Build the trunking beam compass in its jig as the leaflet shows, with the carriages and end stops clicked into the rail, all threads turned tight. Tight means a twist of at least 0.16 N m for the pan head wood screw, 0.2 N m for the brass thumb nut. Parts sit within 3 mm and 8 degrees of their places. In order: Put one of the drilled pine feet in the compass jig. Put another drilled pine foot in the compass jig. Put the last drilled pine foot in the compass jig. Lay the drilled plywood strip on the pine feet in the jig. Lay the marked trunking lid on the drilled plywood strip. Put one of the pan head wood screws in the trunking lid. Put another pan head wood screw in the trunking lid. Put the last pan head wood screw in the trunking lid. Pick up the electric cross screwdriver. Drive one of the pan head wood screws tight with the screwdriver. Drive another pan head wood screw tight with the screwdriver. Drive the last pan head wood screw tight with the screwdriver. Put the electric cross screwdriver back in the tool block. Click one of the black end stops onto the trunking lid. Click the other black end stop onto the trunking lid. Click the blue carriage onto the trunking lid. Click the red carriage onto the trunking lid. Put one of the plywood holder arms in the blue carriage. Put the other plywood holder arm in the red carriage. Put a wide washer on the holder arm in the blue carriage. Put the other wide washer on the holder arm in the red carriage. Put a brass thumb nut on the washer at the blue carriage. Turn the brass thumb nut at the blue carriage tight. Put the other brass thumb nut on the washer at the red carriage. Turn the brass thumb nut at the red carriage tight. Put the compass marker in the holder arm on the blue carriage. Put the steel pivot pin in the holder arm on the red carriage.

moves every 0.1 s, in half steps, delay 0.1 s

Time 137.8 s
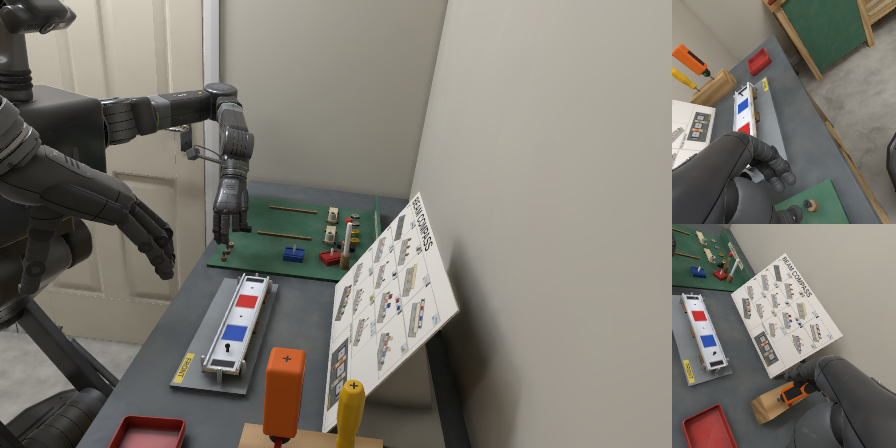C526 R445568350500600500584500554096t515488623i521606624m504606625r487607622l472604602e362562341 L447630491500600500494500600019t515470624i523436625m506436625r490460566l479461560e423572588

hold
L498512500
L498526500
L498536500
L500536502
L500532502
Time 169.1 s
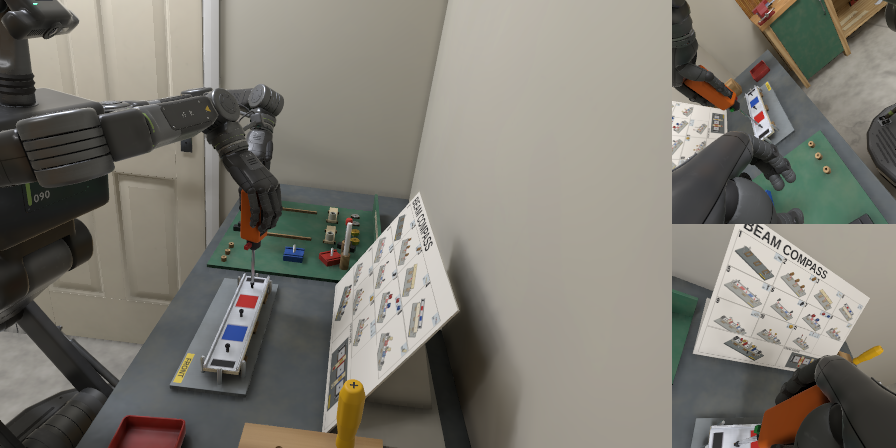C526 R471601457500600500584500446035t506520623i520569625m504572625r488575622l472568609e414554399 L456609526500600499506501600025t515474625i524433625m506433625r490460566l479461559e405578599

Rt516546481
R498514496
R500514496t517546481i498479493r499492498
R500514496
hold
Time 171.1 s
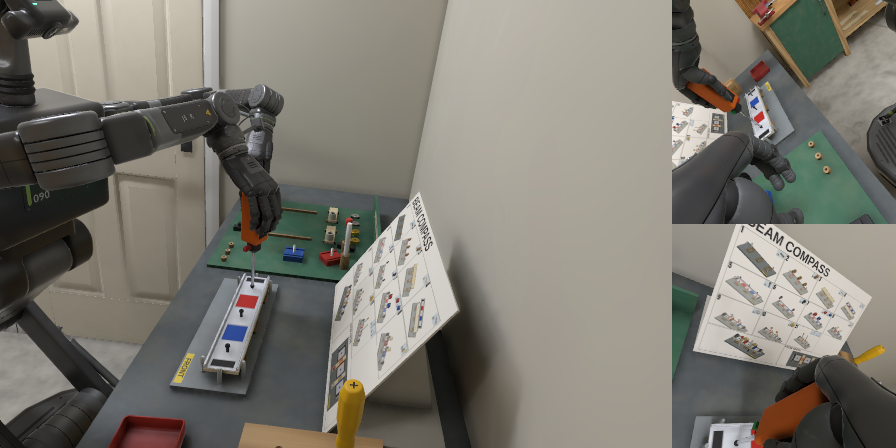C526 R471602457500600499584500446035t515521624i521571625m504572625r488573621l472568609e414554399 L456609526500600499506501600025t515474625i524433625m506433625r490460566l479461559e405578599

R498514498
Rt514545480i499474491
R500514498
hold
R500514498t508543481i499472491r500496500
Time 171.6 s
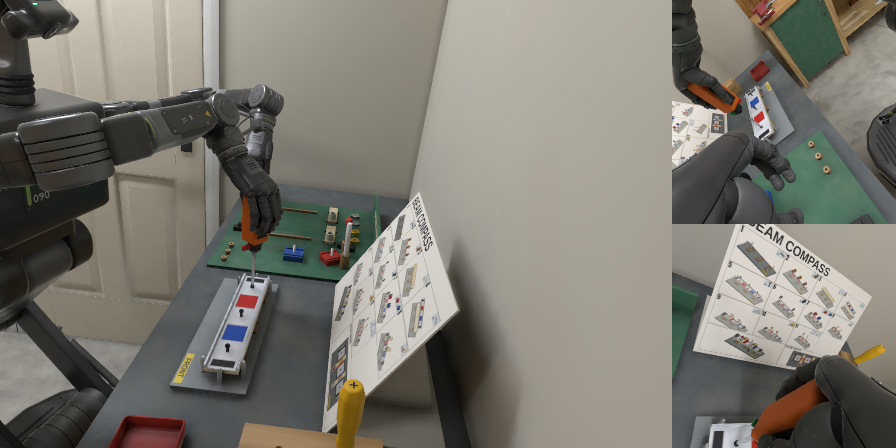C526 R471603457500600499584499446033t527523624i520573625m504570624r488568620l472568609e414555399 L456609526500600499506501600025t515474625i524433625m506433625r490460566l479461559e405578599

Rt500541482r500497500
R498514500
Rt498542483m500489497r500497500
R498514500
Rt497542482r500497500
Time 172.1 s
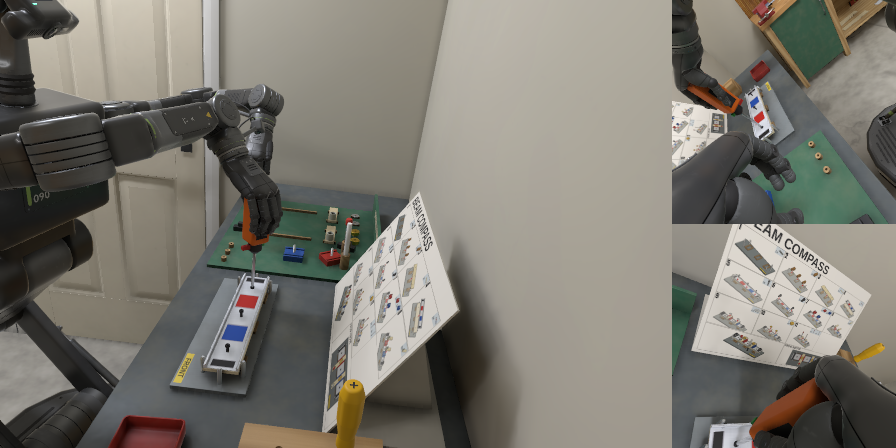C526 R471604457500600499584499445034t525523624i520573625m504570624r488567621l472568609e414555400 L456609526500600499506501600025t515474625i524433625m506433625r490460566l479461559e405578599

hold
R496516496i499473491m501487495r501491498
Rt512544482i498475492m500485495r501488497
hold
hold
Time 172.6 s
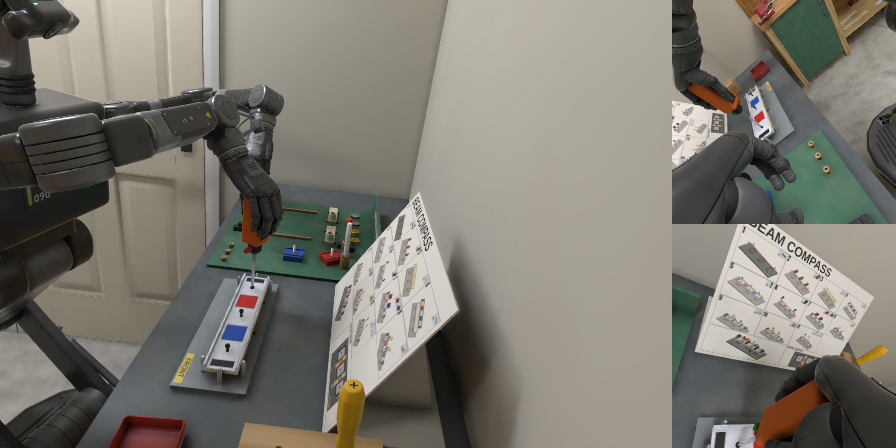C526 R472603457501600500585499447035t513521624i521571625m504573625r488574622l472568609e414555399 L456609526500600499506501600025t515474625i524433625m506433625r490460566l479461559e405578599

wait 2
R496512496500500502500
R496508496500490502500
R494504498500482502500
R494502498500476502500
R494500500500476502500
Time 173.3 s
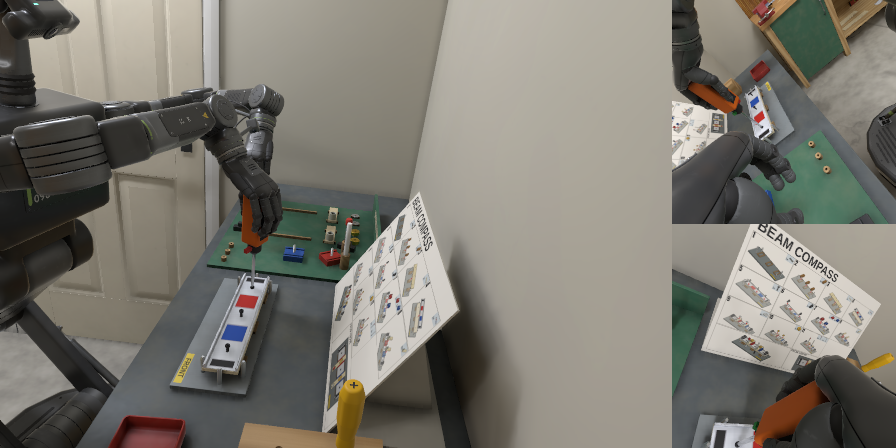C526 R471603457500600500589500454035t516521624i520572626m504572625r487572622l472568609e413555396 L456609526500600499506501600025t515474625i524433625m506433625r490460566l479461559e405578599

R494500500500476500500
R494498502500474500500
R494498500500474500500t503543482i501473491m501487496r501492497
R494498500500480500500
R496498500t499542482i501472491m501488496
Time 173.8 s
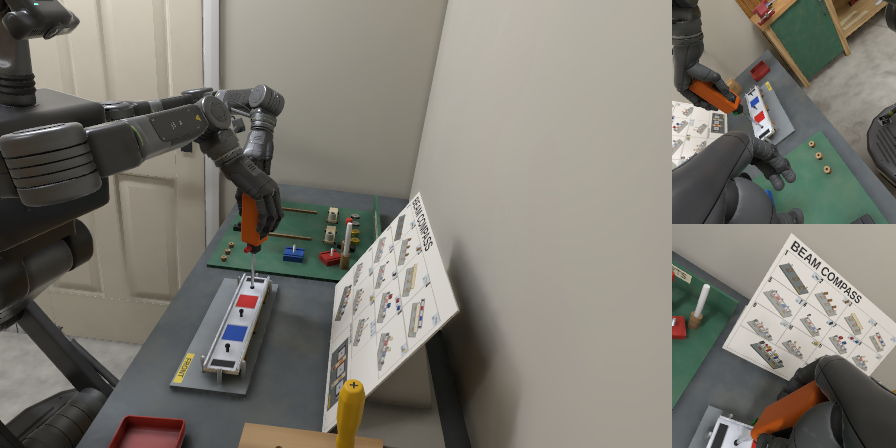C526 R471603457500600499597500476034t523522624i519573626m503571625r488568621l472568609e412557391 L456609526500600499506501600025t515474625i524433625m506433625r490460566l479461559e405578599

hold
hold
R498496498t497542482
R498494498
R496492498502500500500
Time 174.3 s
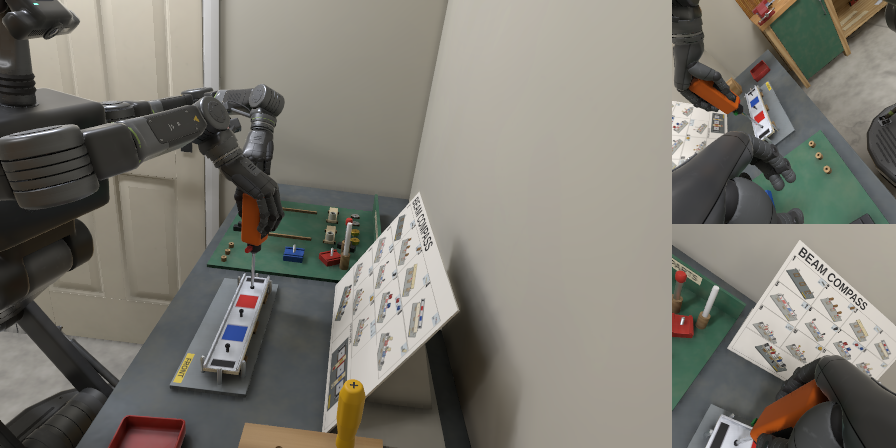C526 R470603457500600499598500481034t522522624i521573626m504571625r488568621l472568609e412557390 L456609526500600499506501600025t515474625i524433625m506433625r490460566l479461559e405578599

R496490498
R496490498t496542482
R498488500
hold
hold
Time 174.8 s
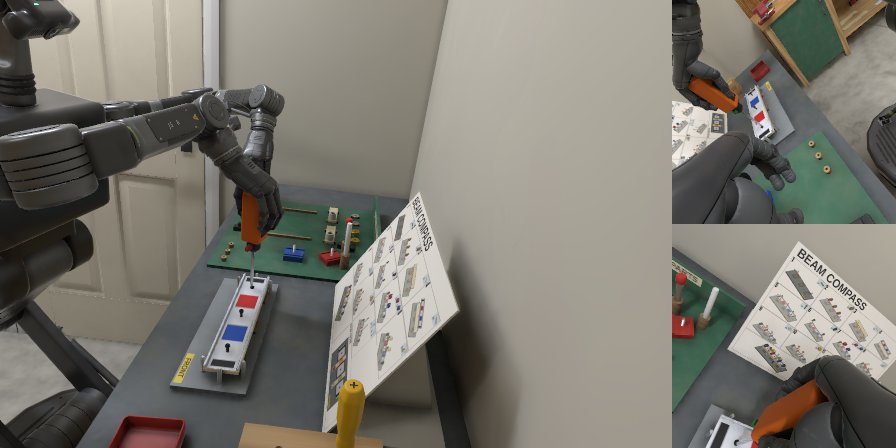C526 R470602457500600500598500481035t520522624i521573626m504571625r488569621l472568609e412557390 L456609526500600499506501600025t515474625i524433625m506433625r490460566l479461559e405578599

hold
Rt496543482
hold
R496486496500502500500
R496468490500506500500
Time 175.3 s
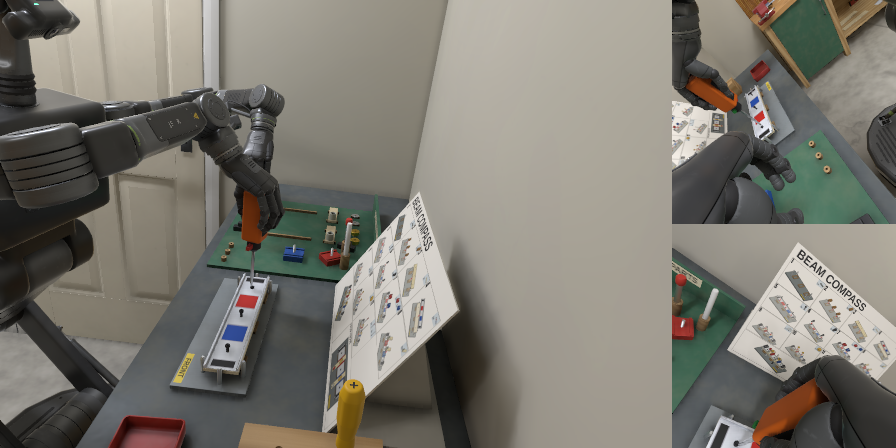C526 R470602457500600500598500480035t518522624i521572626m504571625r488570621l472568609e412557390 L456609526500600499506501600025t515474625i524433625m506433625r490460566l479461559e405578599

R496460474500514500500
R496474452500522498500
R496486434500526498500e484486472
R496494426502528498500
R496496426502528500500t497543482i499473491m501487496
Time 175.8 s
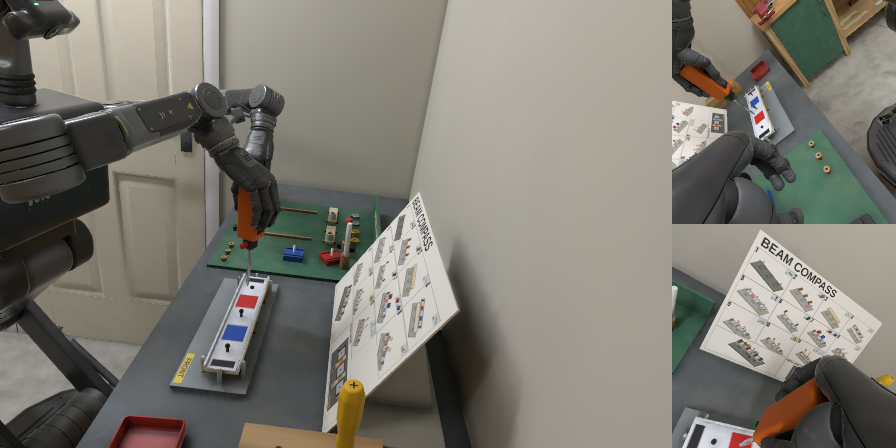C526 R470596447501600500594499465035t517522624i521572626m504571625r488570621l472568609e409553386 L456609526500600499506501600025t515474625i524433625m506433625r490460566l479461559e405578599

R496498432500526500500
R498500442500524500500
R498506458500520498500
R496508476500512498500
hold
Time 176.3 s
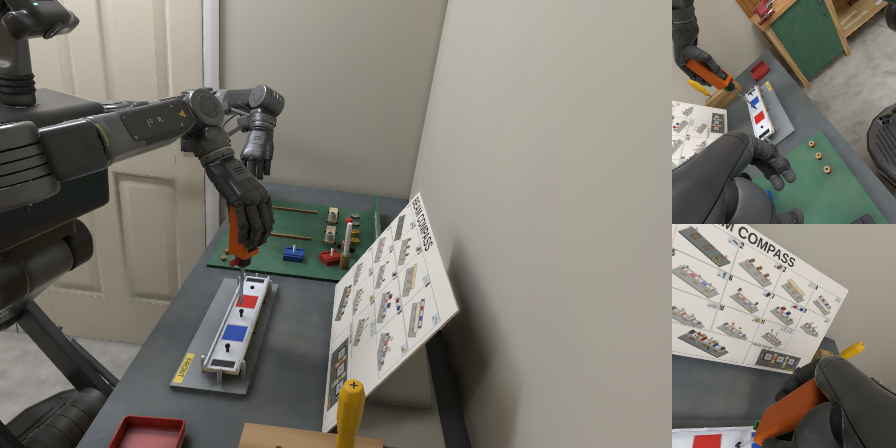C526 R470598433502600501584499446035t515521624i521572626m504572626r488571621l472568609e405554379 L456609526500600499506501600025t515474625i524433625m506433625r490460566l479461559e404578599

hold
hold
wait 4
R500496500
R502500502
R502502502
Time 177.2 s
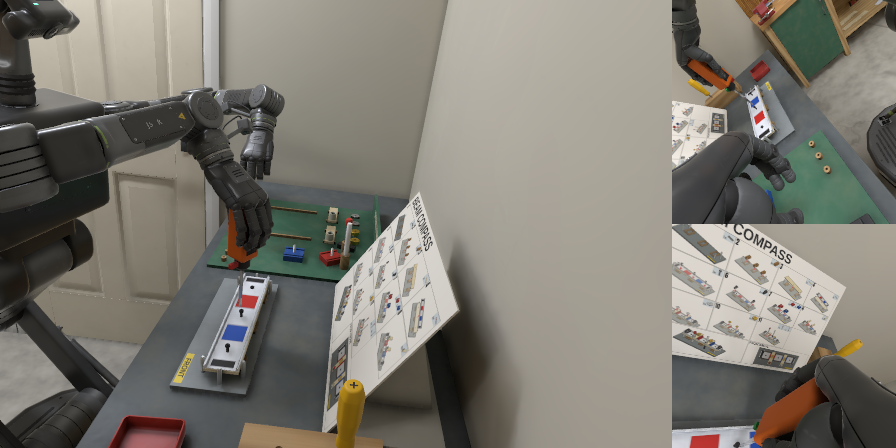C526 R470598433502600501584499446035t515521624i521572626m504572626r488571621l472568609e405554378 L456609526500600499506501600025t515474625i524433625m506433625r490460566l479461559e404578599

R500504500
R498502498
R496504498
R496504498
R498504498
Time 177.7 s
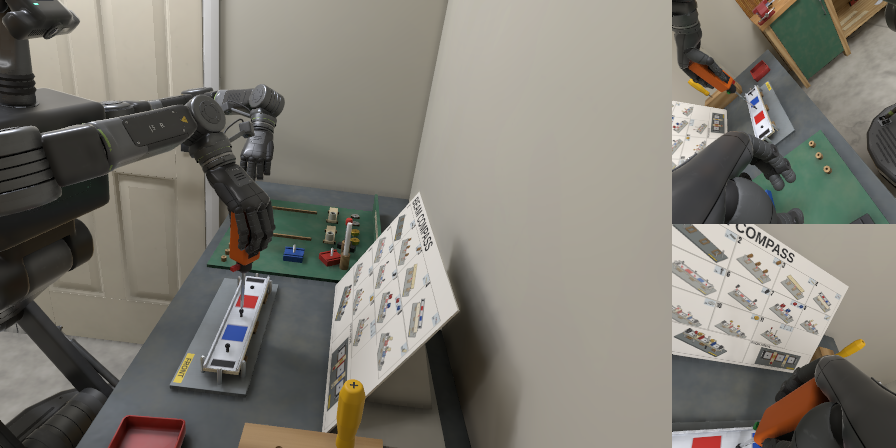C526 R470600433502600501584499446035t515521624i521572626m504572626r488571621l472568609e406555378 L456609526500600499506501600025t515474625i524433625m506433625r490460566l479461559e404578599

R498502498
R498496498
hold
hold
hold
hold
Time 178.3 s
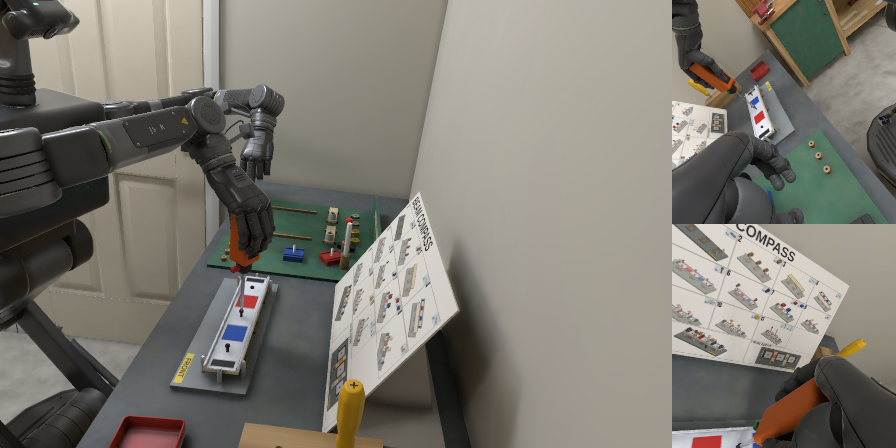C526 R471600433502600501584499446035t515521624i521572626m504572626r488571621l472568609e406556378 L456609526500600499506501600025t515474625i524433625m506433625r490460566l479461559e404578599

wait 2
R498502500
R498508500
R496510500
R496512498
R498514498500500502500
hold
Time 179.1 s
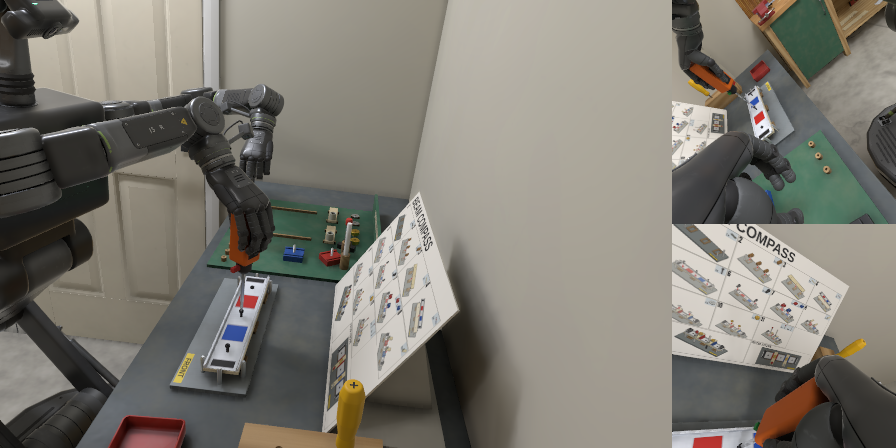C526 R470600433503600501584498446035t514521624i522572626m504572626r488572621l472568609e406556378 L456609526500600499506501600025t515474625i524433625m506433625r490460566l479461559e404578599

R498516496
Rt502543482i499475491r501490497
hold
Rt511543483i498478492r501488496
R496516496t513544483i498480493r500489497
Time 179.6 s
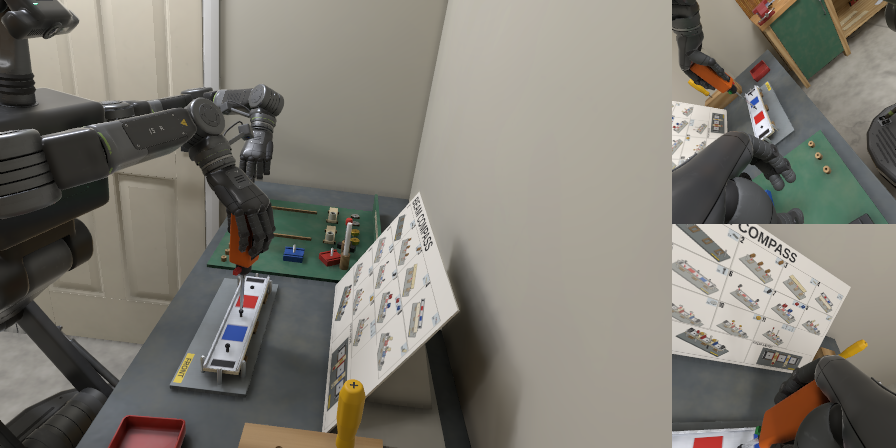C526 R471601433503600501584498446035t506521623i522569625m505573626r489576621l472568609e406556378 L456609526500600499506501600025t515474625i524433625m506433625r490460566l479461559e404578599

hold
Rt516544483r499489497
hold
Rt517545482
R502516498
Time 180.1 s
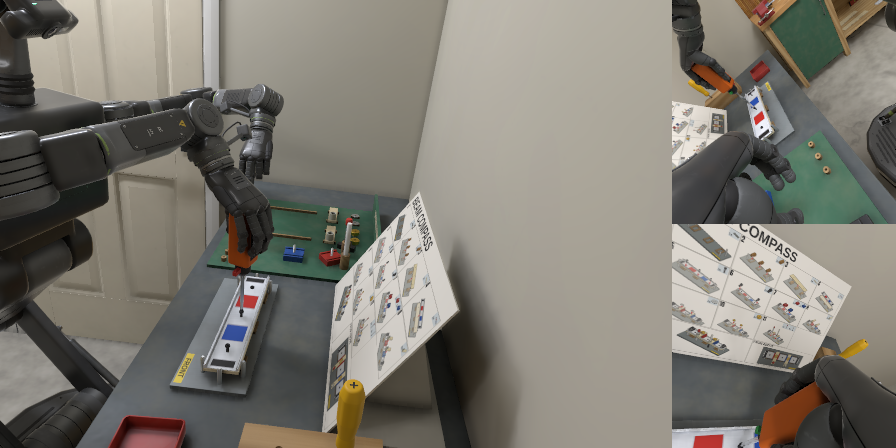C526 R470601433502600501584498447035t509520624i522569625m505572625r489575620l472568609e406557378 L455609526500600499506501600025t515474625i524433625m506433625r490460566l479461559e405578599

hold
Rt516545482m500487496
hold
Rt517545481
hold
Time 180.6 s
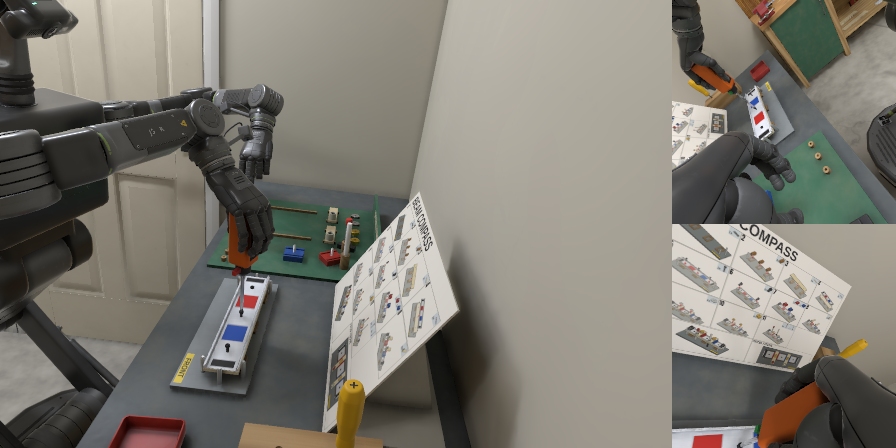C526 R470601433502600500584498447035t509520624i522569625m505572625r488575620l472568609e406557378 L455609526500600499506501600025t515474625i524433625m506433625r490460566l479461559e404578599

Rt518545481i498479493
hold
hold
R500514496
R500514496t519546480
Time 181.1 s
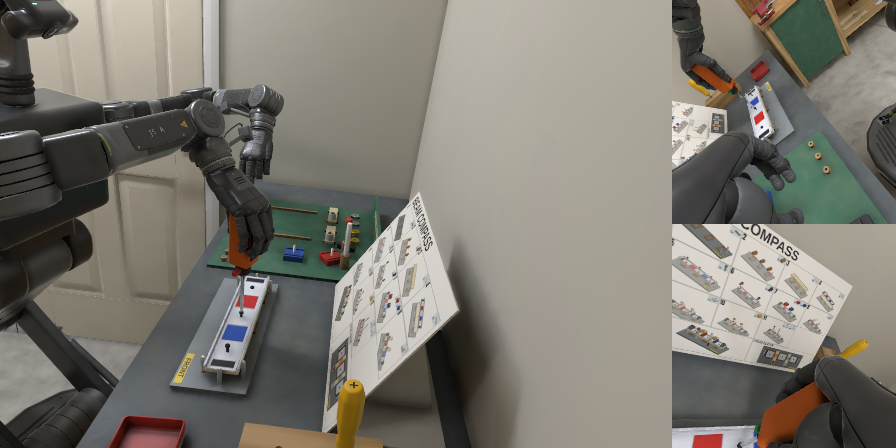C526 R470602433502600500585499447035t510520624i520570625m505572625r488575620l472568609e406557378 L456609526500600499506501600025t515474625i524433625m506433625r490460566l479461559e404578599

R500514498
R500514498
R500514498
R500514498
R500514498
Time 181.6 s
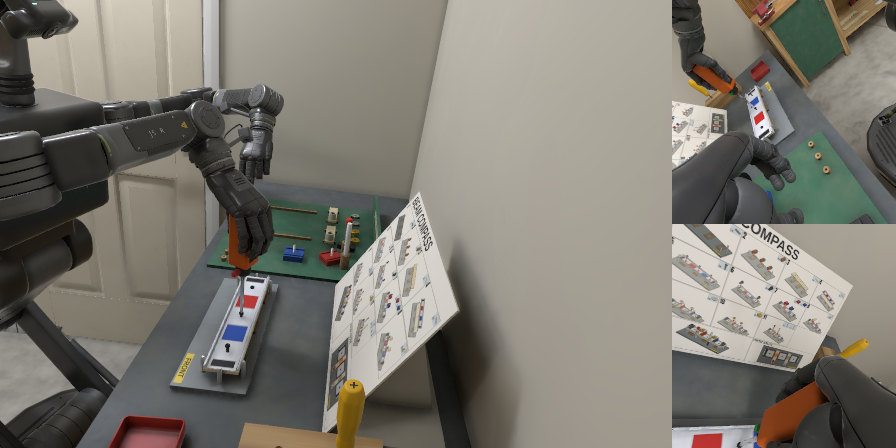C526 R470602433501600500585499447036t511521624i520570625m505572625r488575620l472568609e406557378 L456609526500600499506501600025t515474625i524433625m506433625r490460566l479461559e404578599

R500514498
R500514498
R500514498
R500514498
hold
